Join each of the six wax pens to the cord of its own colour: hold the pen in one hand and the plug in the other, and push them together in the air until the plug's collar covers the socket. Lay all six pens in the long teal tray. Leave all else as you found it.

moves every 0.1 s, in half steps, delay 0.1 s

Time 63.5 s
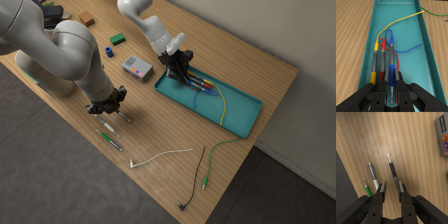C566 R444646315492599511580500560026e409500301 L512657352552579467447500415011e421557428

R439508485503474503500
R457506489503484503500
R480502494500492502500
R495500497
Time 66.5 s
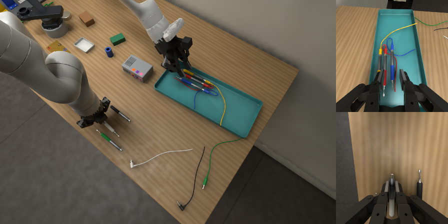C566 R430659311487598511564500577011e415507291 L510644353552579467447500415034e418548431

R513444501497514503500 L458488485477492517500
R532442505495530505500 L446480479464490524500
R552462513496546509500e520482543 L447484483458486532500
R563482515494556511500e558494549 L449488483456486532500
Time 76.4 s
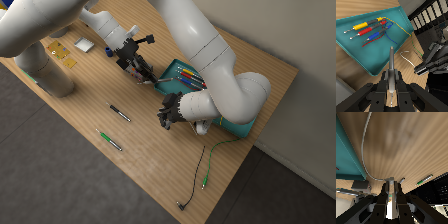C566 R490643312445581522462500407010e479545340 L481642342562566457512438422011e378547415

R558492594500446500500
R553492591500452500500
R548492588500462500500
R524494571500474500500
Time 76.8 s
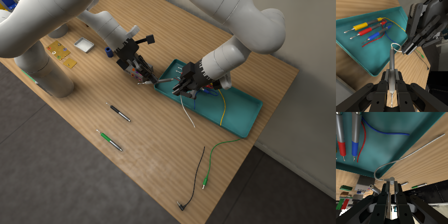C566 R504641335441581496506500400010e481551362 L481642342562566457512438422011e378547416

R490498545500488500500
R480498519
R489498505500500500500
hold
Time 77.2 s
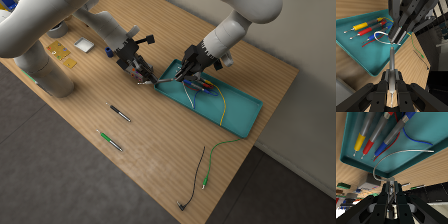C566 R504640343442581491515500401010e479549368 L481642342562566457512438422011e378547416

hold
hold
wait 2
R500500498
hold
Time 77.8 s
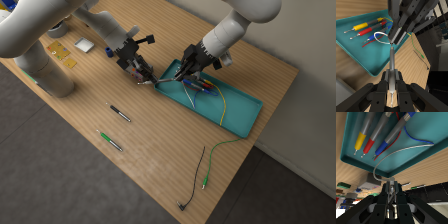C566 R504640344441581491515500401010e479549368 L481642342562566457512438422011e378547416

R500500498
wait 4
R498500500
R492500500
R487498499
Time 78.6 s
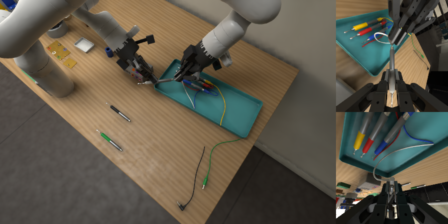C566 R503640343441580491515500401010e479549368 L481642342562566457512438422011e378547416

R487498497
R487500497
R487500499
R492500500
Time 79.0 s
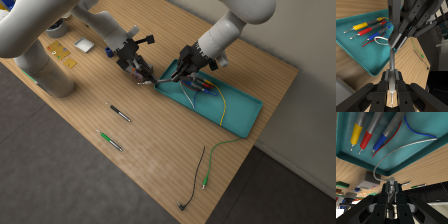C566 R500640343441581491515500401010e477546369 L481642342562566457512438422011e378547416

hold
hold
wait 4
R494500499500500502500 L510498506500498500500
R489500498 L519496510502496498500
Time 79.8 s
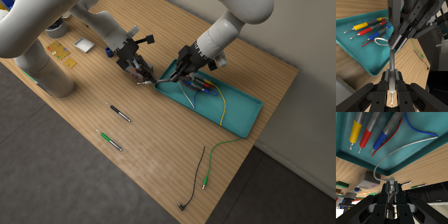C566 R499640343442581491515500401010e476545370 L481642342562566457512438422011e378547416

R487500497499502504500 L526494515
R485500495499502506500 L535494519499496496500
L537494520499494496500
R483502496499502506500 L540494522
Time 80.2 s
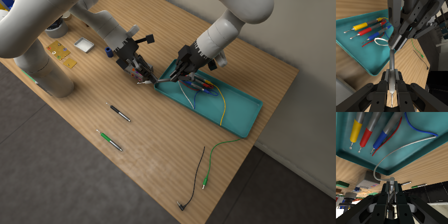C566 R499640343442581491515500401010e476544370 L481641342562566457512438423011e378546416

hold
hold
R487504495 L526498515502496498500
R491504496499500504500 L516502509
R495504497 L509504502500498498500
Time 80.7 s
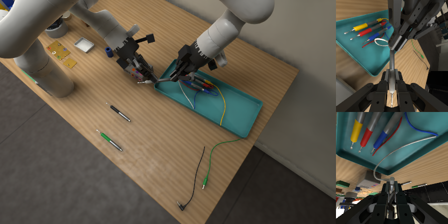C566 R499639343441581492515500401010e476545369 L481641342561566457512438422011e378546416

R498504498500500500500 L502504500500498500500
L500502500
hold
hold
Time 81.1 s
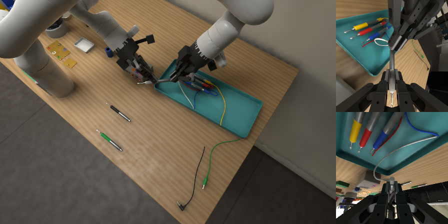C566 R499640343441580491515500401010e476545370 L481641342562566457513438422011e377548415

R500500500500500500516
hold
hold
hold
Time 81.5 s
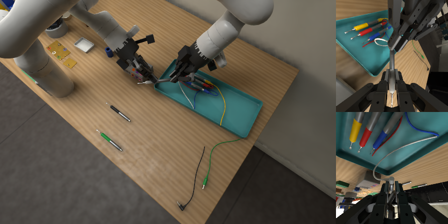C566 R499640343441581491515500401022e476545370 L482641342562566458513438422011e377548415

R502496498
R513476485
R521460465500504498500
R503474432501512494500
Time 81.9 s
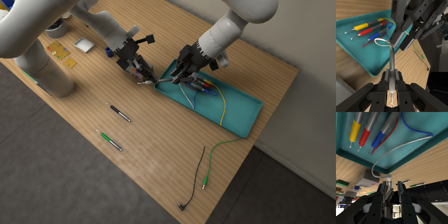C566 R501637340442581491515500401026e477545368 L481641342562566458513438422011e377548415

R478500409502520489500 L502502502502502500500
R452514412501528485500 L518506506510512500500
R438516434500528484500 L535506511519520502500
R425518441498530482500 L545504517525528503500
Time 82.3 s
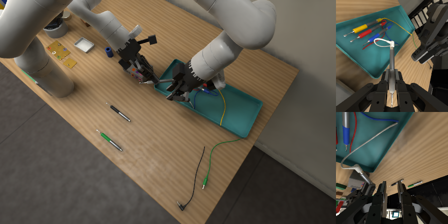C566 R494637323448585501498500400026e475538358 L484643343560568458508443418011e380547416

R419520438496534482500 L542506515531536501500
R417520439496536480500 L542508515534540499500
R412522437493538479500 L544508515536540496500
R412518434491538479500 L544512515535540492500
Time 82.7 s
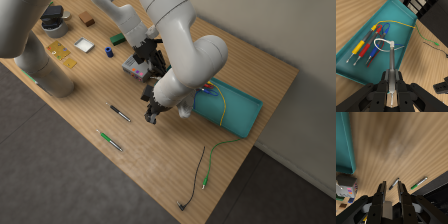C566 R476642309462592511471500404026e466525351 L493644346549578462483465408011e398546421

R414520433492536481500 L542518515535542490500
R419518430493534485500 L540526516532540487500
R429514430491528488500 L538536512530536485500
R443512439492520492500 L525546509520524489500
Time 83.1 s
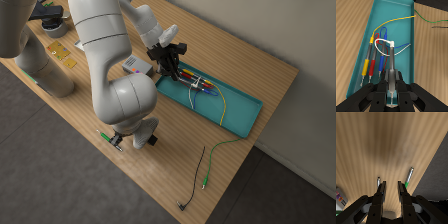C566 R457646294478597514447500416026e458516339 L503649349545583468453492412011e411553424

R459510452495512495500 L511548504509510494500
R475506471497506497500 L504532499
R489502488
L498502500
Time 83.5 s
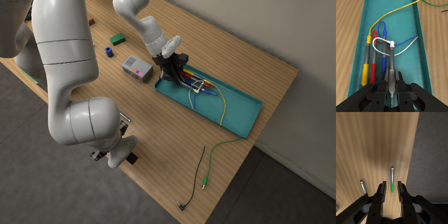C566 R449648285484598513439500420026e455515330 L505657350546584471446500416011e414560422

hold
hold
hold
hold
R502500502
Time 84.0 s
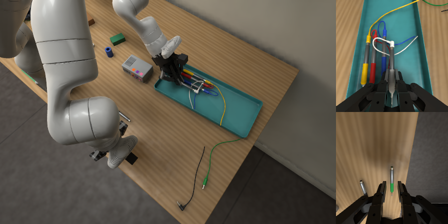C566 R449648285484598512440500420026e455515330 L505657350546584471446500416011e414560422

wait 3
L500500500500500500510
L500500500500500500506
hold
hold
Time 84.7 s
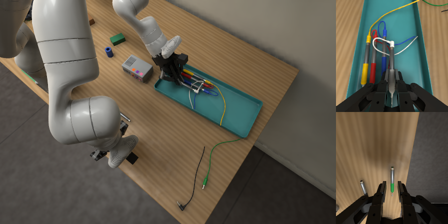C566 R450648285484598512440500420026e455515331 L505657350546584471446500416011e414560422

hold
hold
R500514500 L500488500
R498538502 L497468503
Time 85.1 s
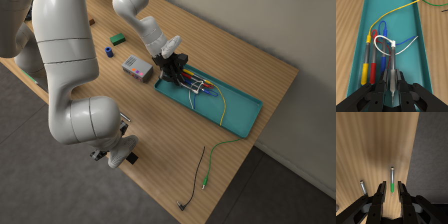C566 R450648285484598512440500420026e455515331 L505657350546584471446500416017e414560422

R497552503 L495446503
R500546500 L491438504
R500532500 L491452506
L497476503
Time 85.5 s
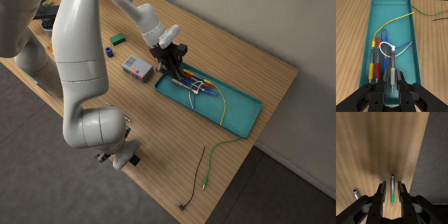C566 R449659285483598512440500420026e460520327 L503646351546584470446500416017e412553424

hold
hold
hold
hold
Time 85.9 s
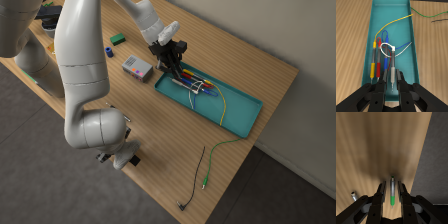C566 R449659285483598512440500420026e461521326 L503645351546584471446500416017e411551425

R500500500500500500474 L500498500500500500517
hold
hold
hold
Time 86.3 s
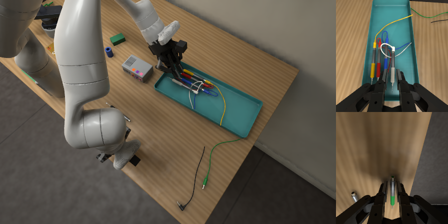C566 R449659285483598512440500420012e460521326 L503644351546584471446500416027e411551425

hold
hold
R502494500 L497500497498500500500
R507468503502498500500 L480496484493490504500
R517442511503494497500 L461488472485480505500
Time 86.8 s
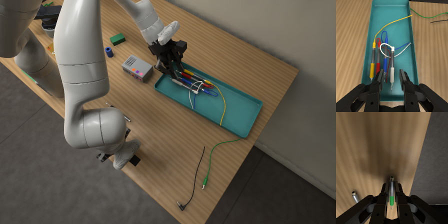C566 R450658285483598513440500420011e460521326 L503644351546584470447499415034e411551425

R539448530509488494500 L449486466479474505500
R560472550515480493500 L457488471477470505500
R572488558519474492500e497496503 L461492474477470505500
R572494556520474489500 L461488472476470503500
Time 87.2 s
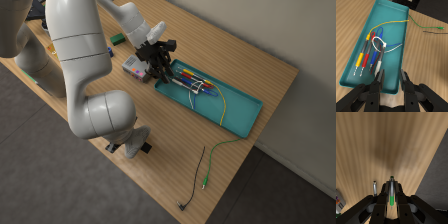C566 R460649293486597518450509414011e456515332 L493642344549581467466482408034e402548421

R571498552522474489500 L461490472478472501500
R569502552525472490500 L465494473480474500500
R569502554525472492500 L468498474482474500500
R572500556525472492500 L471498472483476498500
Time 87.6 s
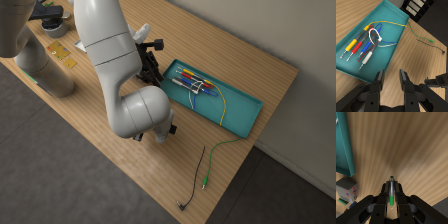C566 R476648305488594532471527408011e457517330 L485640338555575464487465407034e389549417

R577500561525470494500 L484508473485482497500
R580498566525470494500 L500516480489486498500
R563488574522474497500 L506512490
R541476573518482498500
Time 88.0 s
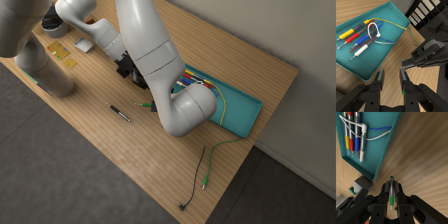C566 R492647319482587545493545411011e465526327 L483642333561571465499456410034e380556412

R510470555510492498500
R489472533
R489482515
hold
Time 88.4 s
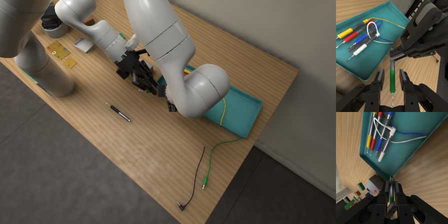C566 R494641330480585549498550413011e464524330 L482642333561571464498456410034e380557412

R498500500
hold
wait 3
R498500500
hold
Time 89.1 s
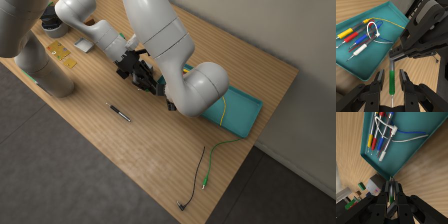C566 R494641330480585549498550413011e464524331 L482641333561571464498456410034e380557412

R500500500
hold
hold
L500500500500500500466
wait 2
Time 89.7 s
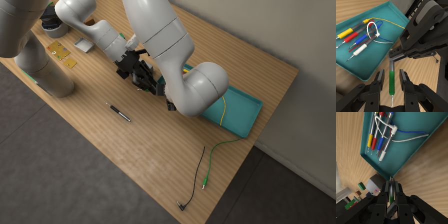C566 R494641330480585549498550413011e464524331 L482641333561571464498456410034e380557412

hold
hold
hold
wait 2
R500500500500500500515
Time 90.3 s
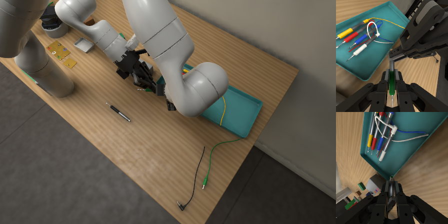C566 R494641330480585549498550413011e464524331 L482641333561571464498456410011e380557412

hold
hold
hold
R509488494500498500500
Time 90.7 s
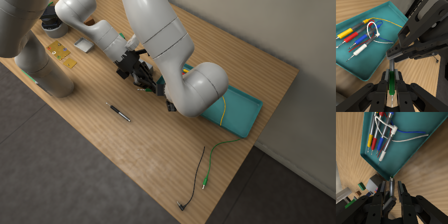C566 R494641330480585549498550413026e464524331 L482641333561571464498456410011e380557412

R525468482498496500500
R542464458494488499500
R552482431490476500500
R552504411484466500500
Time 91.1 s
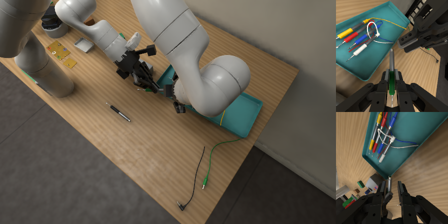C566 R501635323477587545505547412026e465525330 L482641333561571464498456410011e380557412

R548516403479458497500
R544520404478454495500
R539524407478452493500
R537526408477450489500
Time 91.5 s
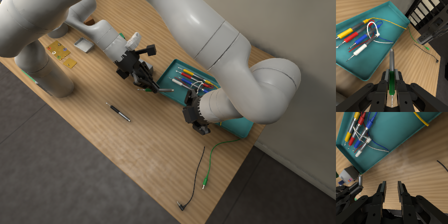C566 R511638303469592522535533412026e473537326 L482641333561571464498456410011e380557412

R535524410477448487500
R535526408478450484500
R538524403480450482500
R534524402482456483500
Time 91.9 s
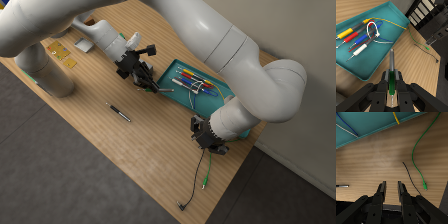C566 R519644282475597497568515428026e476542326 L482641333561571464498456410011e380557412

R533522409486462485500
R528520422489470486500
R522514442492482492500
R515510466497490495500
